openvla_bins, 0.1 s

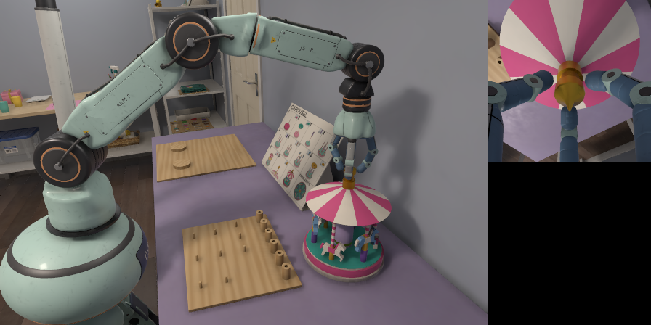R 259 15 765, 6 90 42, 62 30 -73, 36, tips 0 -26 147, 22 13 146, -23 13 147. Base. Camera 616, -5 -90 -42

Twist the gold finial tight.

128 128 128 126 90 110 66 128 128 128 128 128 128 128 128 128 128 128 128
